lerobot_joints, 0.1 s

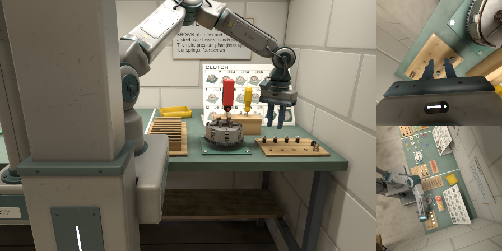R joints 28 54 -56 95 50 60 -56, 295 -492 879, 0 0 -100, 70 71 0, 26. Torso joints 499. Base. Camera -573 -177 1155, 95 -2 -31, -1 -100 1
{"j1.pos": 28.2, "j2.pos": 53.5, "j3.pos": -55.8, "j4.pos": 95.3, "j5.pos": 50.3, "j6.pos": 59.8, "j7.pos": -56.2, "grip.pos": 24, "t1.pos": 499.0, "forward.pos": 0.0, "left.pos": 0.0, "turn_left.pos": 0.0}

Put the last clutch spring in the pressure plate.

{"j1.pos": 34.9, "j2.pos": 58.2, "j3.pos": -54.4, "j4.pos": 85.8, "j5.pos": 51.1, "j6.pos": 62.7, "j7.pos": -56.1, "grip.pos": 24, "t1.pos": 498.6, "forward.pos": -0.1, "left.pos": 0.0, "turn_left.pos": 0.0}
